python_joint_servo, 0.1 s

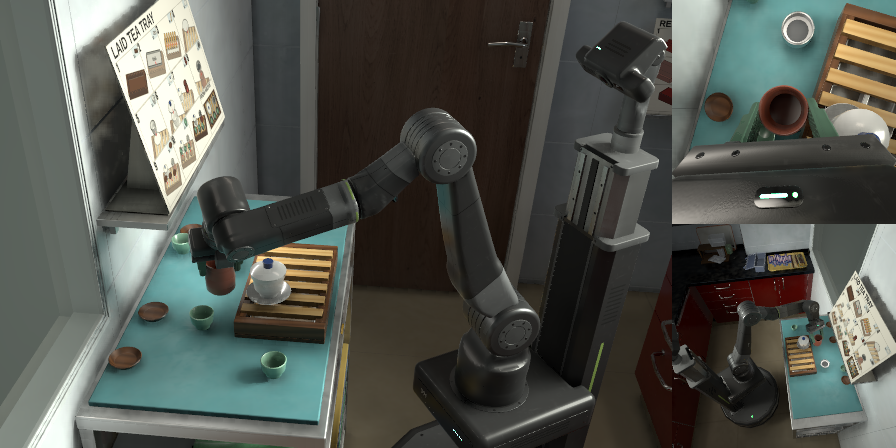R joints 9 31 71 -29 80 96, 555 -243 114, -7 -47 -88, -99 16 0, 55. Torso joints 247. Base. Camera 884 890 927, -39 -76 -52, -90 44 2
arm.servo_j([0.155, 0.536, 1.239, -0.506, 1.390, 1.672])
arm.gripper.move(0.055)
torso.move(0.247)
base.move(0.000, 0.000, 0.000)

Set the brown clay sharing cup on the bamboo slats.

arm.servo_j([0.242, 0.492, 1.288, -0.508, 1.369, 1.643])
arm.gripper.move(0.045)
